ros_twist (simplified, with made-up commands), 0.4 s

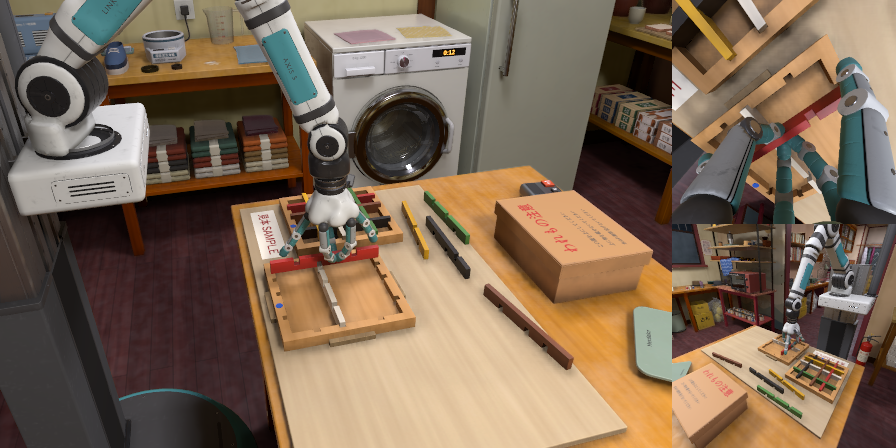R 502 -107 79, 3 1 -100, 0 -100 -1, 6, tips 0 -12 146, 91 -30 145, 6 8 146, -6 8 146, -98 -32 141. Base. Camera 277 -1018 710, 21 83 -51, 97 -25 -1

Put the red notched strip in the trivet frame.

twist: {linear: {x: 0.002, y: -0.004, z: -0.002}, angular: {x: 0.00, y: 0.00, z: 0.00}}
gripper: {position: 0.011}
thumb: {thumb_x: 0.000, thumb_y: 0.000, thumb_z: 0.000}
index: {index_x: 0.000, index_y: 0.000, index_z: 0.000}
middle: {middle_x: 0.000, middle_y: 0.000, middle_z: 0.000}
ring: {ring_x: 0.000, ring_y: 0.000, ring_z: 0.000}
little: {little_x: 0.000, little_y: 0.000, little_z: 0.000}
cmd_vel: {linear: {x: 0.000, y: 0.000}, angular: {z: 0.000}}
